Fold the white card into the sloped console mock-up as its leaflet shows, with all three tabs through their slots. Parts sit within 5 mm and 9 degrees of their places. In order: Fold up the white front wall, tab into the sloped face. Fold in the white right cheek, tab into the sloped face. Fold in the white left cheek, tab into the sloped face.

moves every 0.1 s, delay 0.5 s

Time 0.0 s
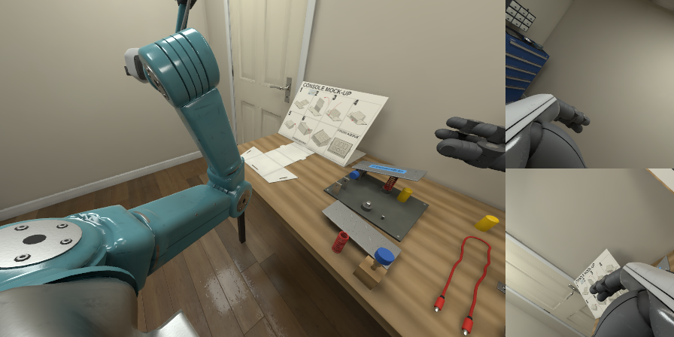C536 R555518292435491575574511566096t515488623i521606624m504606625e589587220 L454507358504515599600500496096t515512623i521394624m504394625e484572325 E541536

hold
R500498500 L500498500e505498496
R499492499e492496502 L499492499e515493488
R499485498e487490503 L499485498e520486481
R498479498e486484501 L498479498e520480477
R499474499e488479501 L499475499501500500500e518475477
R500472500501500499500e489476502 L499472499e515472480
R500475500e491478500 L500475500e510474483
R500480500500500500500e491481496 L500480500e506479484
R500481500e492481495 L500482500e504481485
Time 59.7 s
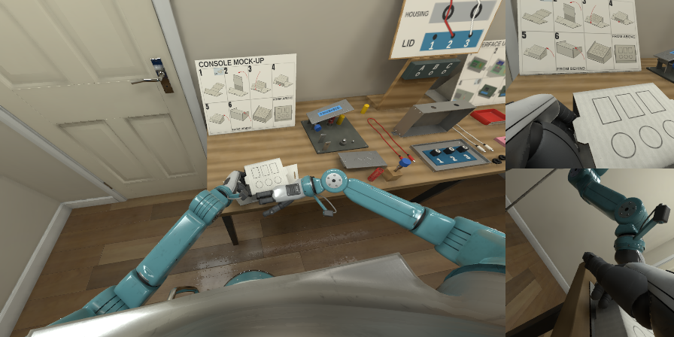C554 R515636316462590521408465483000t564596580i523581605m505584610e607586267 L498632329567573517525500403026t515482625i515426626m507457574e427608240 E490554

hold
hold
R499503508 L500514497496499501500t497512500
R499503509 L500514498494500500500i497488501
R498503509 L500514499493500500500
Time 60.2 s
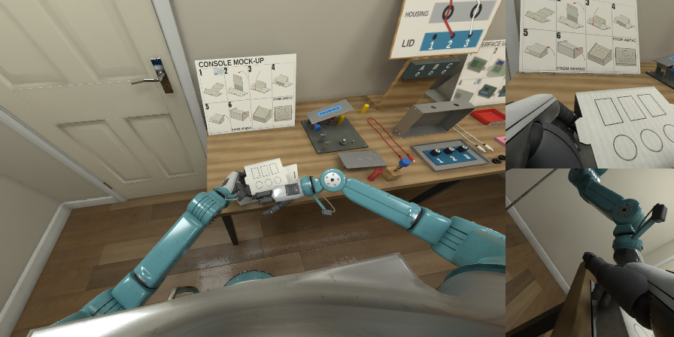C554 R515637317462590521408465482000t564596580i523581605m505584610e606587267 L498632329570569518525499403026t515482624i515425625m507457574e426608239 E490554

R498503509m497502502 L500515499493500500500
Lt498510500
Lt499510500i496485501
L501515496495500501500t500510500i496484501
Rm497501502 Li496483501
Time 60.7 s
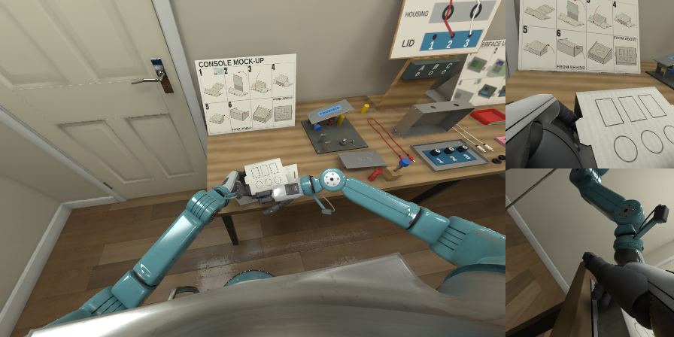C554 R515637317462590521408465482000t564596580i523581605m505585611e605587267 L498632329571568516525496403026t514483625i515427625m507457574e426607240 E490554

Lt501509499
R499502506499502499500m497501501 Li495482500
R499502506497502498500 L501515496496500499500i495481500
R499502506495502498500m497501501 L501515496497500498500
R500501506495502498500 L501515496497500498500t502512500i495480500
R500501506495502498500
Li494480500
Rm497500501 Lt502513500i494479500
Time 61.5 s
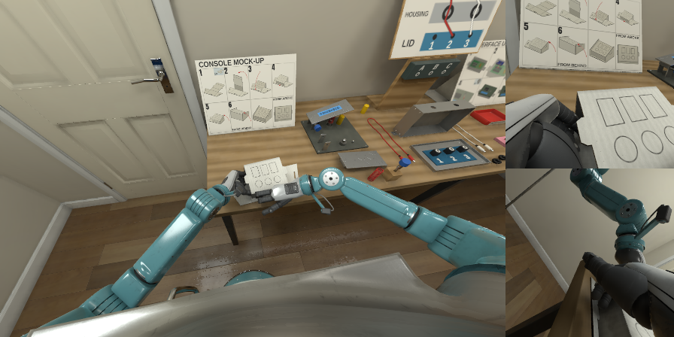C554 R514637318462590521408465482000t564596580i523581605m505585612e605588268 L498632330572568515526495404023t513481624i516428625m507457574e426607241 E490554

Lt502514500
Li494478500
Rm498500500 L501515497496500500500t502515501
R500502505497502499500 L501515497496500498500
R500502505496502498500 L501516497497500496500i493477499
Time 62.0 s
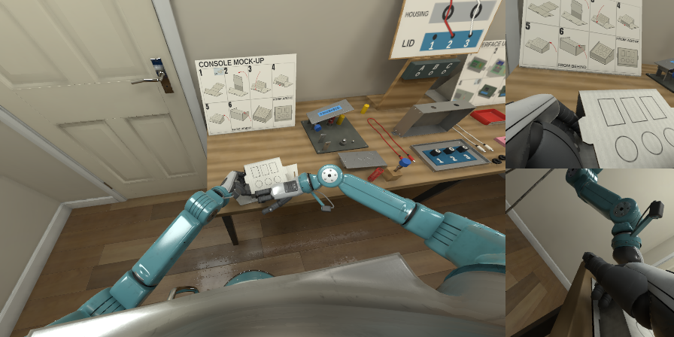C554 R514638318464592515407466484000t564596580i523581605m505585612e604588270 L498632330574565517526495403023t514479624i516427625m507457574e425607239 E490554

R500502503496502498500 L501516497497500494500t502514500i493476499
R500502502496502498500m498499500 L501515498497500494500
R501502501498502499500 L500515499497499495500i494477498
R501502499501502499500 L500514499497499496500
R502501496503501500500 L500514499
R503500494504501501500
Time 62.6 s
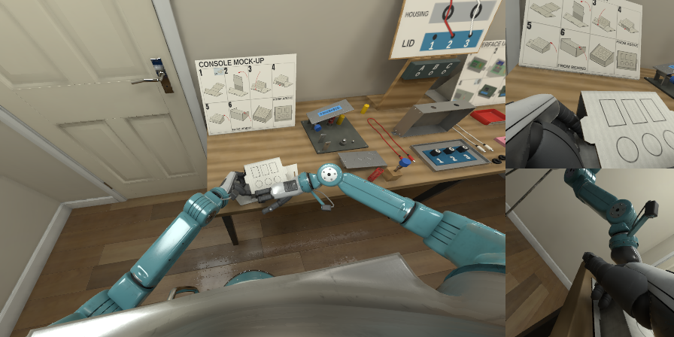C554 R515638317464592513407466485000t564596580i523581605m505585611e604587270 L498632330577562517525496403024t515481625i515427626m507457574e424608239 E490554

R502500496503501501500 Lt500503500i496490499
Rm501500500 Lt500491499i500505499m500500499
Rm502500500 Lt500483497i501515497m500500497
Lt500475495i501524495
Lt501477494i501526494m500500497
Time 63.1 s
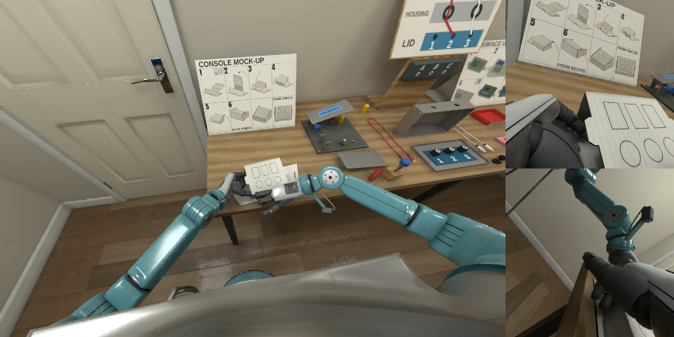C554 R515638315465592514407467486000t564596580i523581605m503584611e605587269 L498632330583553519525495403031t516485625i515421626m507457574e423607237 E490554

L500499500500500500500t501487496m500500497
Lt500496499i500509498m500500497
Li500502500m500500497
Lm500500497
R500500500
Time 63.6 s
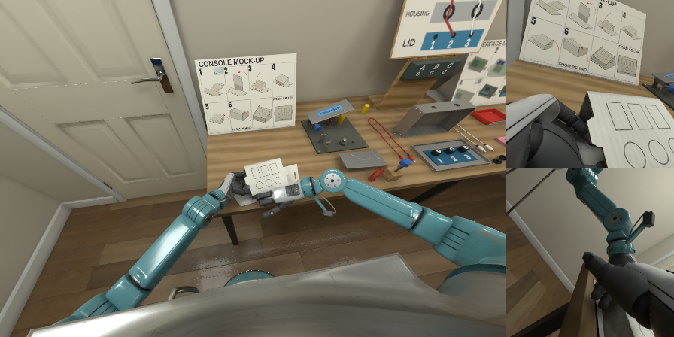C554 R515638314464592516407466486000t564596580i523581605m505584611e606587267 L498633330582554519526495403005t516465621i518435623m507457571e423607237 E490554

R501491500502499501500 Lt500502500i500498500m500500499
R503478501505498501500 Lt499513503i498488503m500500502
R507472509505499501500 Lt498521504i497479504m500500505
R510475521 Lt499521504i498480504
R507488523 L500503499t499514502m499500506
R501503519 L500507497499499502500i500493501
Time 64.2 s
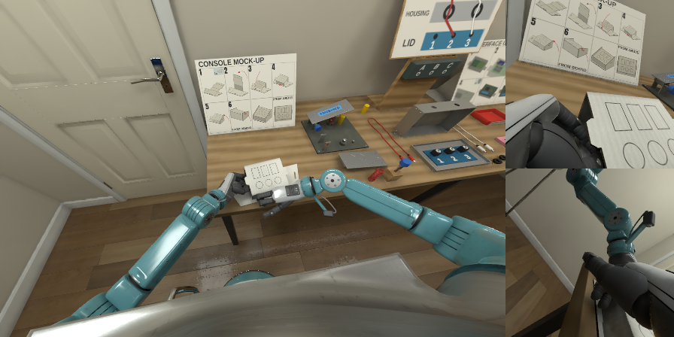C554 R515637314464592516407466486000t564596580i523581605m505584611e606586267 L498632330582553519526495403000t517459620i518446621m507456566e423607237 E490554

R498510511 L500505496500498502500i499494500
R498509505 L500502497502499502500i498494500
R500506502 L497500499503500502500i497495500
L492500499502500502500
L485498496501500501500i498498499
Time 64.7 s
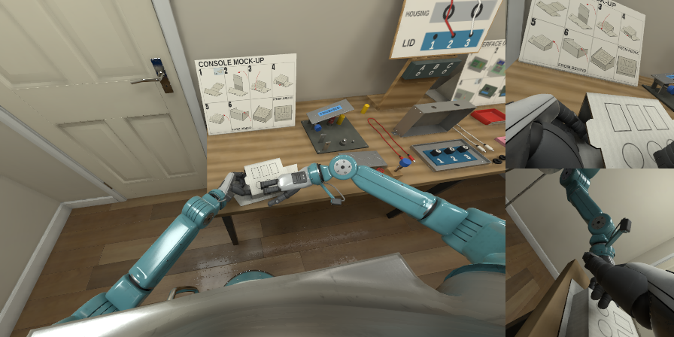C554 R519627321463590521408466483000t564596580i523581605m505584611e609582269 L498632330583553519526495403025t515481624i516427625m506457572e423608237 E490554

L478496494
L472489493501500502500i500502500
R500503500m500499502 L468482492501500505500i501503500
R501498498 L475482493502501510500
R501492496 L486488497502502515500
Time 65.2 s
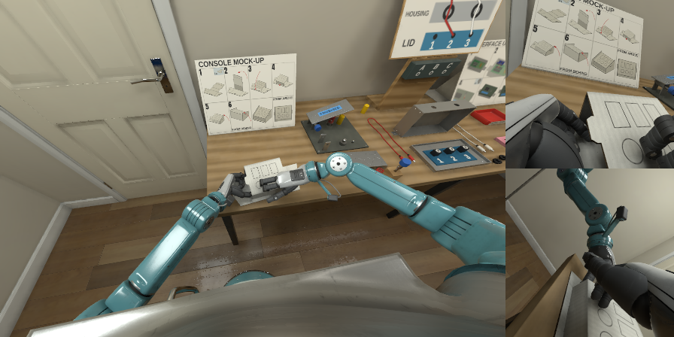C554 R518629324462590521408465482000t564596580i523581605m505584610e607584271 L496632329581555522527500404030t515484624i515420626m506457574e424608234 E490554

R501491497 L495493500503502517500e495497509
L499496500503502518500
Rm500500499 L500497501503502518500
L501497501503502518500
L502497501503502519500
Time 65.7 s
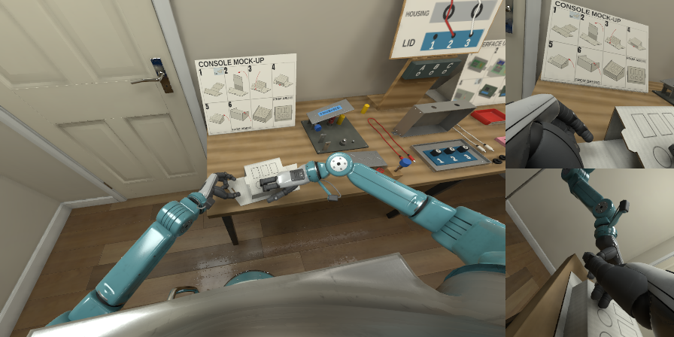C554 R518629324462590521408465482000t564596580i523581605m505584611e607584271 L483626325576561523526504404030t515484624i515422625m506457574e412605230 E490554

L502498501503502519500
L501498501502502513500
L500499501
hold
hold
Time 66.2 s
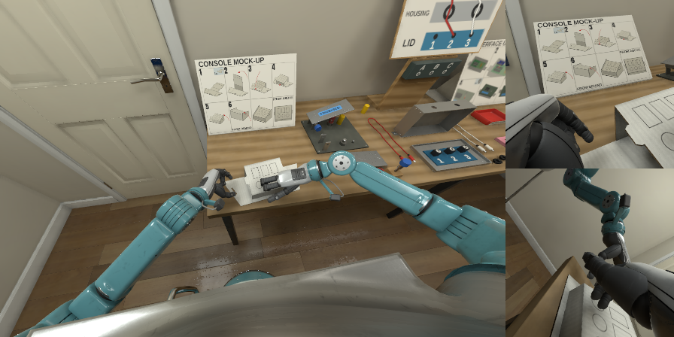C554 R519626323463590521408466483000t564596580i523581605m505584611e608583270 L480624325554580525519517403030t515484624i515422625m506457574e412605235 E490554

hold
Lt500503501i500495501m500499502
Lt500517501i501480498m499493517
Lt499534495i502466492m498466537
Lt500543485i503461485m499436535
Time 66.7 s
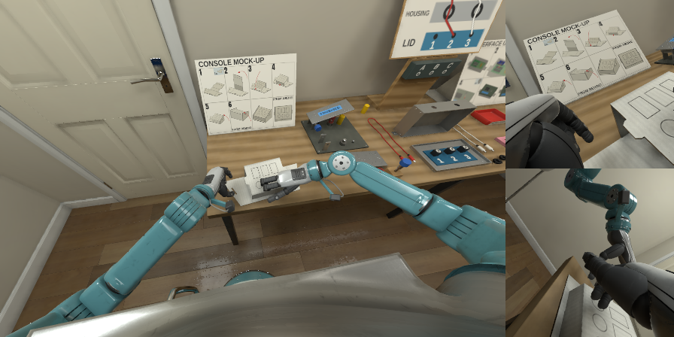C554 R518626323463590521408466483000t564596580i523581605m505584611e608583270 L480624326539588527513523404030t515484624i515422625m506457574e414605238 E490554

Lt501535482i503469484m499425515
Lt500520486i504482489m500449499
Lt500507493m500477494
Lt500503497m500490495
L501500500t500498501i501500500m500498500
R512497510499498500500 L509502502t500495504i500504504m500502503
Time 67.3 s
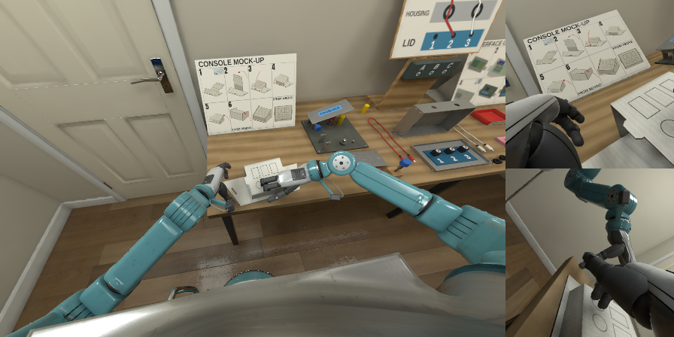C554 R518626323463590521408466483000t564596580i523581605m505584611e608583270 L480624326539588527513523404094t515516621i517389618m505425612e414605238 E490554

R529494523498496500500 L520504505t500496504
R540491532498496500500 L527505508t500496504i500504504m500504504
R542491534498495500500 L529506508i500504503
R542492534498495500500 L528506507t500498501m500501501e525502510
R541493534498496499500 L528505507500499500500t500502498i500501500e524501510
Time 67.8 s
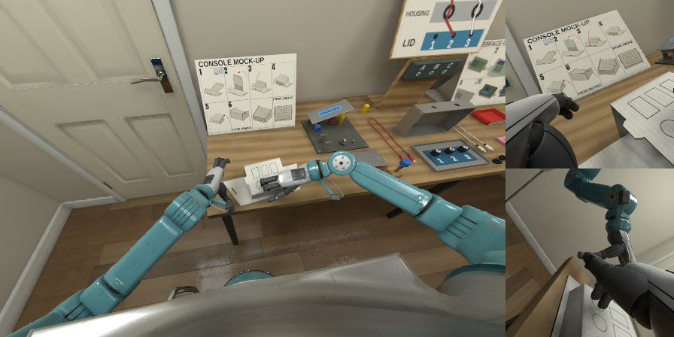C554 R519626323463591520408466482000t564596580i523581605m505584611e608583271 L481624326539588527513523404096t515535608i521371607m504372610e414605238 E490554

R541500534499497499500 L525504507t500499501i500501501m500501501e521501509
R541508533499497499500 L520504506t500493504i500506503m500504501
R536515529 L516504505t500485508i500511505m500507502
R529518524 L513503504t500501500i500499500m500499500
R521517517 L510502503t500502499i500499500m500499500
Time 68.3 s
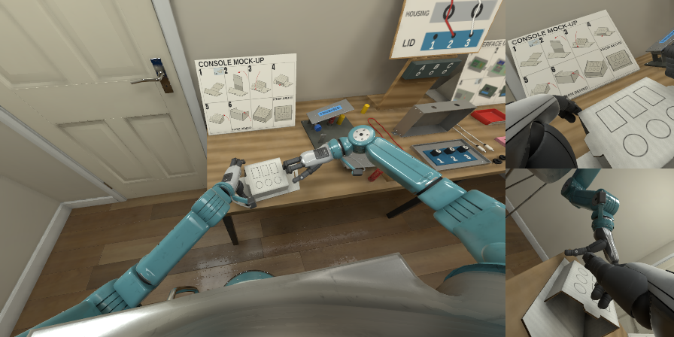C554 R538622338461591515409465476000t564596580i523581605m505584611e608579277 L493627329539588527513523404096t515530612i521377613m504377615e426607243 E490554

R515512512 L508502502t500502499i500500501m500499500
R509508507 L505501501i500501500
Lt500504498i500496498m500498499
R500501501 Lm500497499
Lt500503498
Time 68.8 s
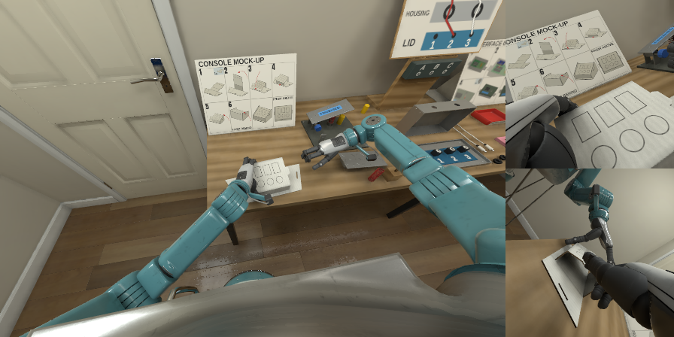C554 R559627354460591511411464473000t564596580i523581605m505584611e599576290 L504628332538588527514523404096t515525616i521381615m504380616e436607246 E490554

hold
hold
R505500497500502500500 L503498502500502500500
R509500494500503500500 L506497504501503500500
R510500494500503500500 L507496504501503500500
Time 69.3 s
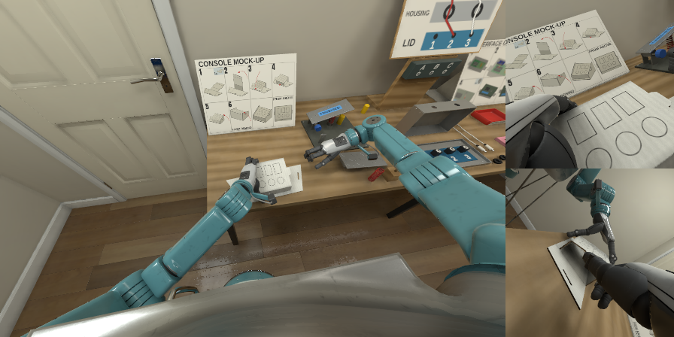C554 R562630356461591512410465473000t564596580i523581605m505584611e594574295 L506629332538588527514523404096t515529613i521377614m504377615e438607247 E490554

R507500496500502500500 L506497503501503500500
R504500498
R501500499500501500500
hold
hold
hold
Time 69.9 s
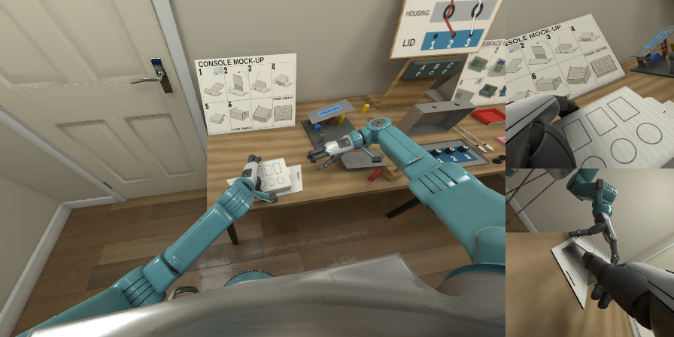C554 R565630354462592513409465477000t564596580i523581605m505584611e598575291 L508628334539588526511524404096t515529613i521377613m504377615e438606248 E490554

Lt500495503i500507504m500506504
Lt500489507i500512508m500512508
Lt500489507i500513508m500512508
Lt500493504i500509506m500512506
Lt500505497i500499498m500513503
Lt500507495m500512502
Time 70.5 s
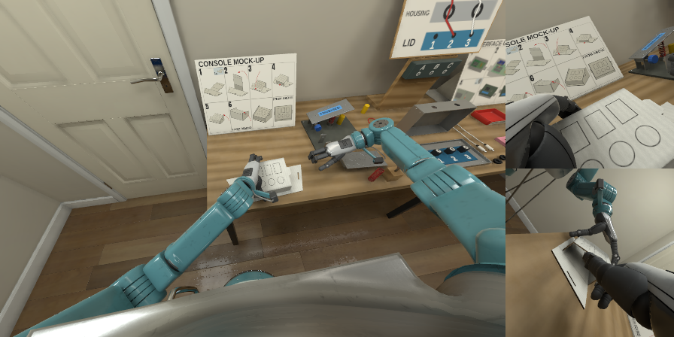C554 R565630354462592513409465478000t564596580i523581605m505584611e599575290 L508627334540588526510525404096t515529613i521377614m504377615e438606249 E490554

Lm500510501
Lm500511500
Lt500494502i500502501m500501500
Lt500482507i500510504m500503500
Lt501472510i499517506m500507500
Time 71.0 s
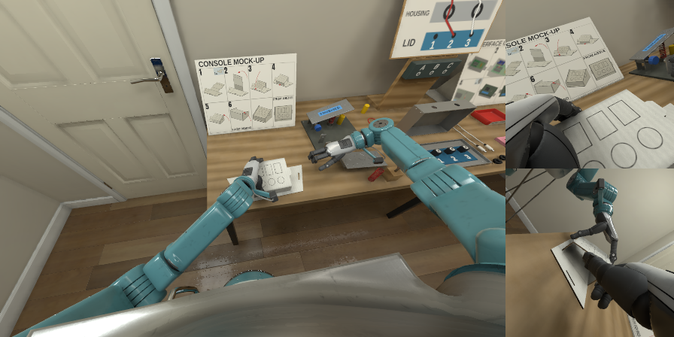C554 R565630354462592513409465478000t564596580i523581605m505584611e599575290 L508627334540588527510525404096t515524617i521385619m504397625e438606249 E490554

Lt501475508i499517505m500512500
R501500500 L501501499t500476506i499517505m500516499
L501502498500501500500t499475505m500517499
R501500500500501500500 L501502498500501497500t497475504
L498500498502500493500t496476504i500516504
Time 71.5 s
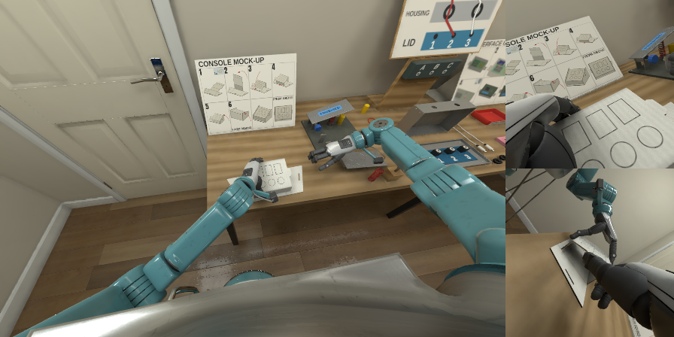C554 R565630354462592513409465478000t564596580i523581605m505584611e599575290 L508627334540588526510525404096t515519618i521390620m504403625e438606249 E490554

L495498498503500489500
L493497498504500485500
L492497498505500482500t495478503i499517504
L491496498506500481500
L491497498506500481500
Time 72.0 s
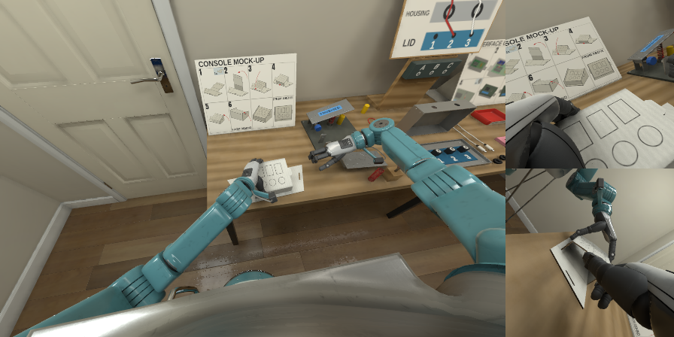C554 R566630354462592514409466478000t564596580i523581605m505584611e600575290 L509627333543587526509524403096t517517620i521392621m503404625e437606249 E490554

L491497498505500481500t494480502m502520499
L491498498505500481500
L490499498506500480500
R495500499 L490500498506500480500t494482502i498518505m503521499
R486500498 L490500498505500481500
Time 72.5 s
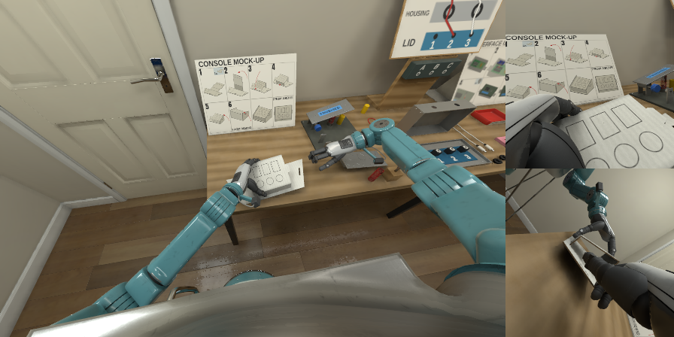C554 R566630354462592514409465478000t564596580i523581605m505584611e600575289 L506624333565569531517527405096t517514622i522392621m502402625e431608241 E490554

R476498497 L490501498505499482500t493483502i498519505
R469493495 L491501498505499483500
R467486492 L494501498504500487500
R468479492 L497502499503500492500t492483502i497520505
R470476492 L501501500501500500500
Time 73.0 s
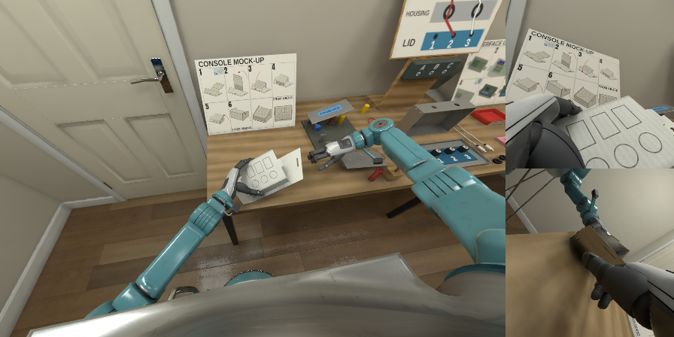C554 R564630354462592514409466478000t564596580i523581605m505584611e600575289 L502622332584541535526527407096t517514622i523391620m503401625e427609233 E490554

R472475493e505496499 L505501501498500509500
R482483496 L508501502497500515500
R497498500 L510501502497500517500
R507511502m500501500 L511502502496500518500e502499510
R509515502 L511503502496500519500i499521505m503522499e502499513
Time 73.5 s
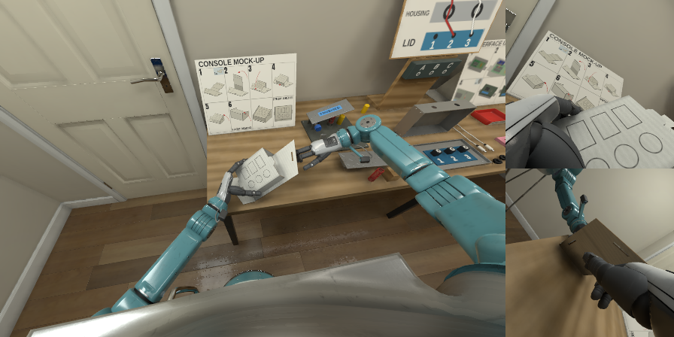C554 R548623351463592514408466478000t564596580i523581605m505584611e602578285 L499621331591520537532525409096t516515622i523391621m503401625e427609231 E490554

R507516502m499502500 L511504502496500520500
R506516502 L510505502496500520500
R504517502 L510507502496500520500
R502518501m500502500 L510508502496501520500
R501518500 L509508502496501520500t492484502i498522505m501522499
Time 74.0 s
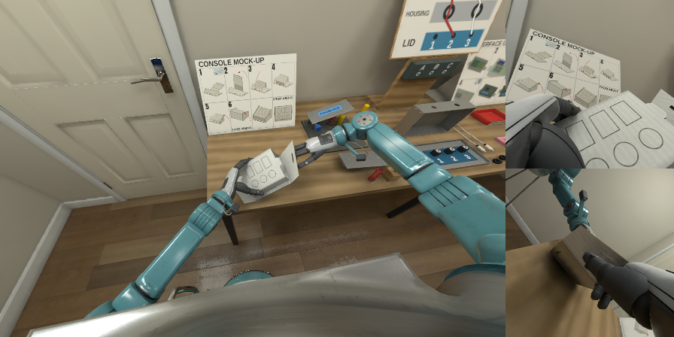C554 R544620350462592514409466478000t564596580i523581605m505583611e603577285 L503622332582546535525527407096t516515622i521391620m504401626e427609233 E490554

R500519500 L508509502496500520500
R498519500 L507509501496500519500e513495517
R497519500 L505509501497500516500
R496514499 L503507501498501511500
R496506499
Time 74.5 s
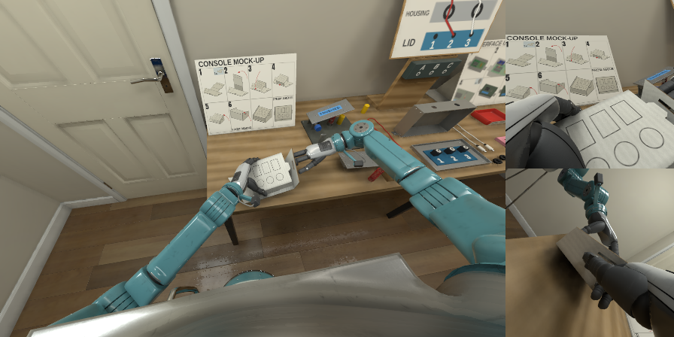C554 R546629350462591514409465478000t564596580i523581605m504584611e600580285 L507624333562573530515526405096t517515622i522391621m506401626e431608241 E490554

R495500499
R494499499
R494500499m500500501
R492500498
R492500498
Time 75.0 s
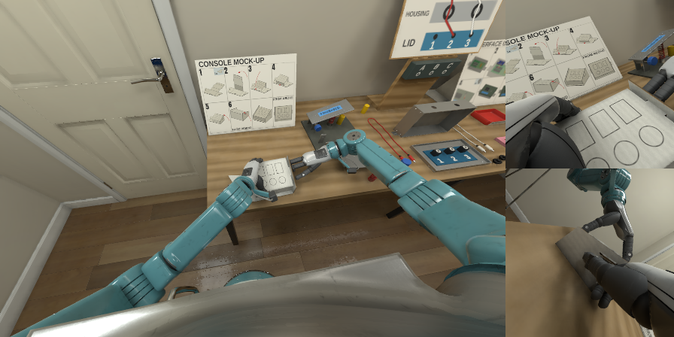C554 R545638350462591514409465478000t564596580i523581605m505585611e596583286 L509627334541588525509523403096t518515622i521391621m505402626e437605250 E490554

hold
Rm501502499
Rm501503499 Lt491482502i502522505m501520499
hold
R496500499 Lt495487503i501516505m501515500
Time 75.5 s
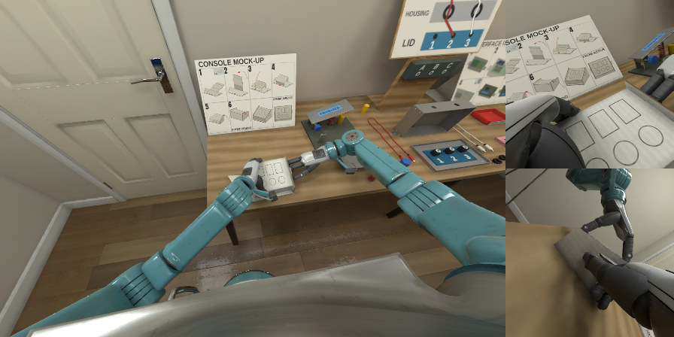C554 R543638350461591514409465479000t564596580i523580605m504583612e595583285 L508627334541588525510523403096t518515622i520392620m505402626e437605250 E490554

R503499501i501501500m501504499 Lt498496501i500505502m501505500
R509495502m501505499 Lt500501500i499500500m500499500
R511483501 Li499499499
R509472499m500500501 L502504499t499500500i499499499m500498500
R507466498i499500500m499498501e520486496 L501503499501500501500t499500500i500499499m500498500
R505466497 L500502500t499502499i500494496m500492498
R499469494m500498500 L500500500t498509494i501485489m500484493
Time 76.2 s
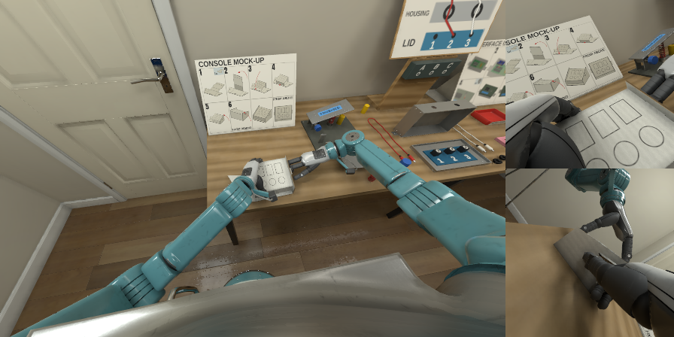C554 R544637350461591513409464479000t564596580i523581605m505584611e595583285 L508627334541588525509523403096t518517621i521390620m505402626e437605250 E490554

R491473490m500499500 L497497499t498509492i501482487m500485492
R481483486 L482492495t498504496i501490493m500490494
R473493483 L464488491500499499500i501499500
R470499482 L453489490501497496500t499497502i500504504
R470502483 L451493492503494492500i500504504e461500475
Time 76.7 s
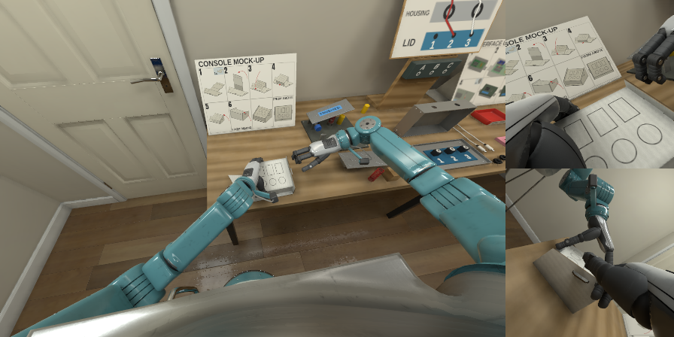C554 R548622349462592514409466478000t564596580i523581605m505585611e603578283 L509627333540588525509524403096t518521620i520384616m505395625e437605249 E490554

R474506485500500501500 L452498495503491489500t500498501i500504504
R478511487 L453501499503490488500i500504503
R485512491 L458506509504489487500t500499500i500505503
R490513494 L464510519504489487500i500505504
R494511496 L470513527504490488500i500504504
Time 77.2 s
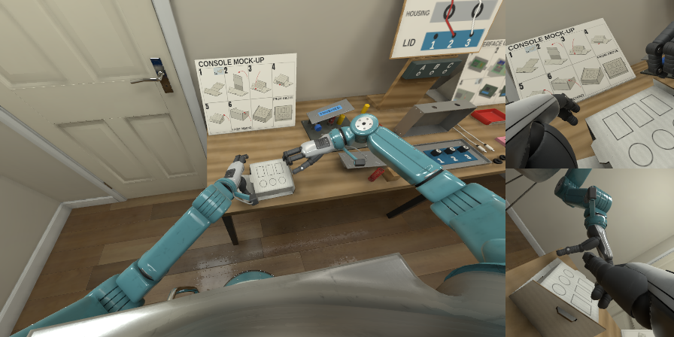C554 R536616341463592514408466478000t564596580i523581605m505584611e607577280 L493623330543586528513525404096t515526615i521373610m505382618e427606245 E490554

R496509498 L476514531504491489500
R497509500 L487512528503494493500i500502501
R499509502 L500509522501497497500
R500507502 L514505514e515502513
R500504502 L523500508e519503510
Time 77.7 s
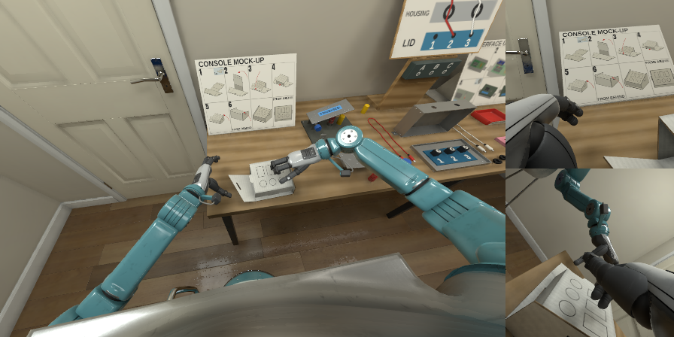C554 R527621336462591514409465479000t564596580i523581605m505584611e604581278 L474624334554574540534525409096t515524616i521379614m505382618e415606232 E490554

L523496505e519503507
L519492505e515501506
L516490504e512500506
Rm500499501 L515488504e511500507
L515489503e511500506
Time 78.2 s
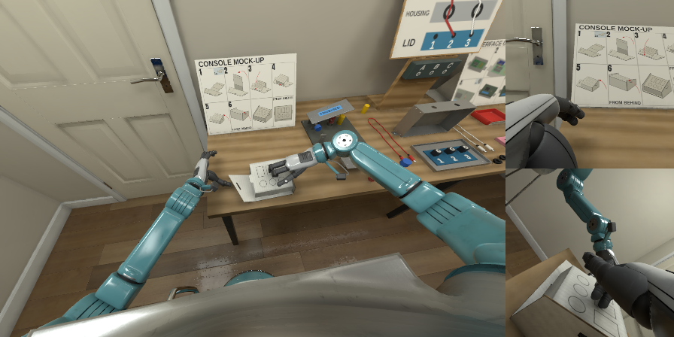C554 R526625336462591514409465478000t564596580i523581605m505584611e603583278 L470629347558566548544524414096t515524616i521382617m505382618e421607237 E490554

L515490504e511500506
Rm500499502 L513492504t502500500e511500505
L512494503t503500500e510500505
Rm500500502 L510496502t504500501
L508498502
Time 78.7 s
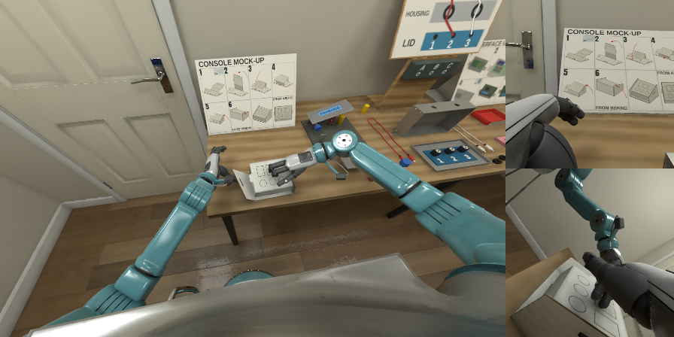C554 R526625336461591514409465478000t564596580i523581605m505584610e602583278 L480624349558566548544524413096t514524616i521382617m505382618e428607241 E490554

L506499502
L505500502t504500500
L504500501t503500500
hold
Rm501501502 Lt503500500
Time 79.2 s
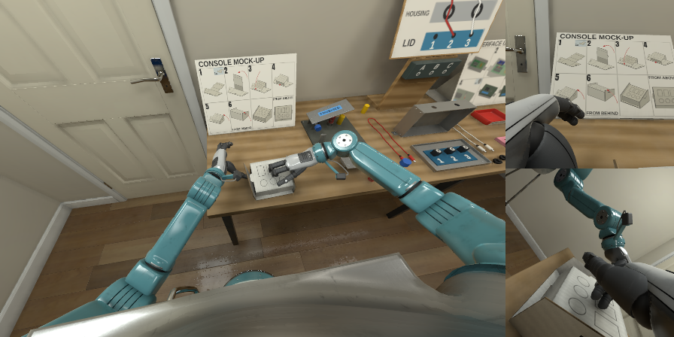C554 R526625336461591514409464478000t564596580i523581605m505583611e602583278 L486621350558566548544524413096t514524616i521382617m505382618e433607244 E490554

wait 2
R500502500 L494500499t503506496i500494496m500495496
R500498499 L486498497t501512489i500489491m500489491
R503482499e509489503 L478491494t500511489i500489491m500489491e473497498
R507464499m499501500 L475481491t499505494e465495500
R519459497m499500499 L478472488t499501499e473496497
R530465494 L484468486e484498495
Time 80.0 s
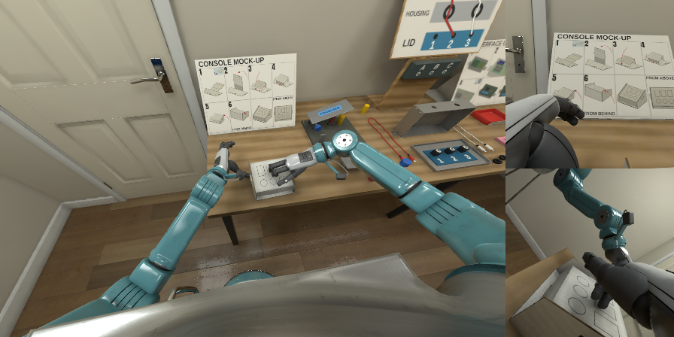C554 R526625336461591514409464478000t564596580i523581605m505584611e602583278 L488621351557567548544524413096t514524616i521382617m505382618e435607244 E490554

R538470493m500499499 L489466485e488498497
R539473493 L491466486e489497500
R536476493 L492469488e491497502
R530480494 L493475490e492497503
R518488497 L496486494e495498502
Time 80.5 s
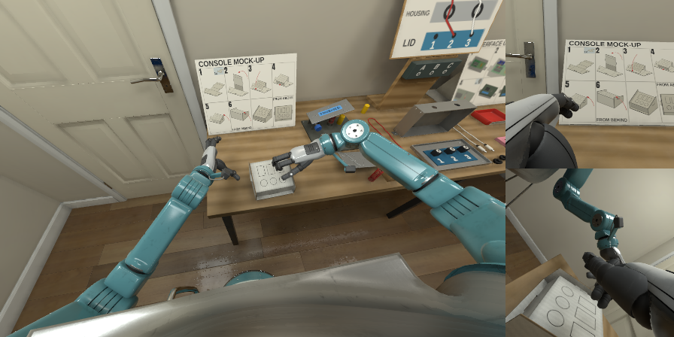C554 R530613335462591514409465479000t564596580i523581605m505585612e608577278 L478613347557566548544524414096t516536606i521370607m505370608e423606243 E490554

L499495498e498499501
R501500500 L500500500
hold
hold
hold
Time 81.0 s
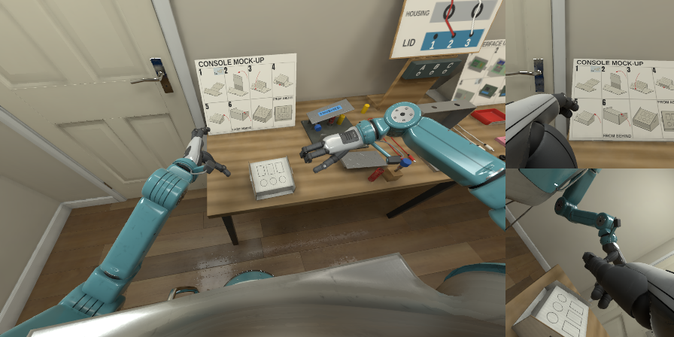C554 R548599331462591514409465479000t564596580i523581605m505584611e620565271 L473597340557566548544524414096t515536606i521370607m505370608e418605243 E490554

hold
hold
hold
hold
hold
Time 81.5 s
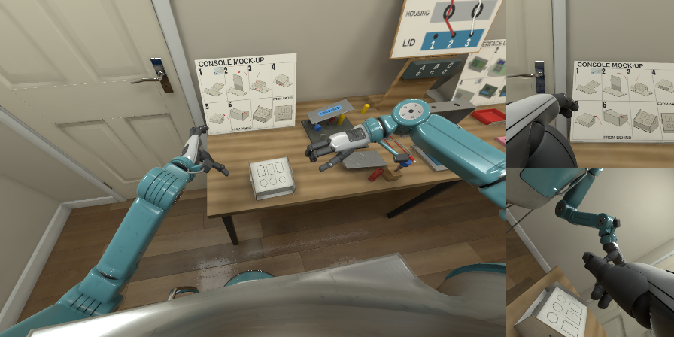C554 R550598331462591514409465478000t564596580i523581605m505584611e621564270 L473595340557566548544524414096t515536606i521370607m505370608e417604243 E490554

hold
hold
hold
hold
hold
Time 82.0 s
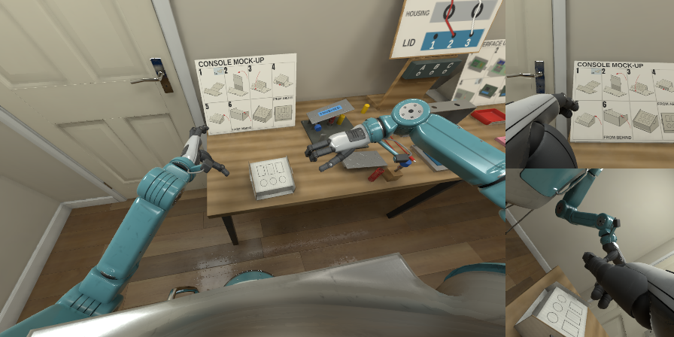C554 R550598331462591514409465478000t564596580i523581605m505584611e621564270 L473596340557566548544524414096t515536606i521370607m505370608e417604243 E490554

done
